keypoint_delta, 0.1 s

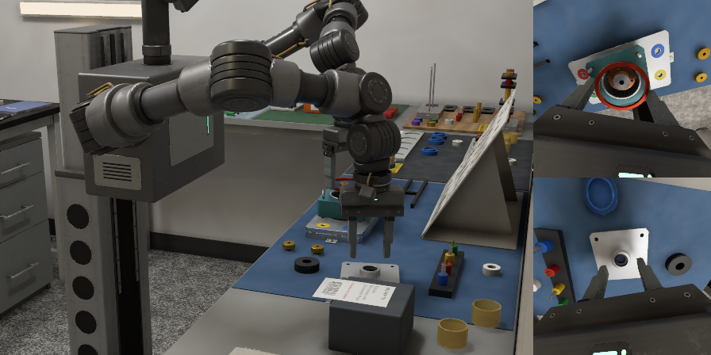R 189 511 1294, 0 100 1, -100 0 0, 51. L 176 460 1592, 0 100 0, -77 0 -64, 90. Base. Camera 566, 0 28 96, 100 0 0

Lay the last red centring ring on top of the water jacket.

R500501501501500500501500499 L501511501503500502495501497 B500500500
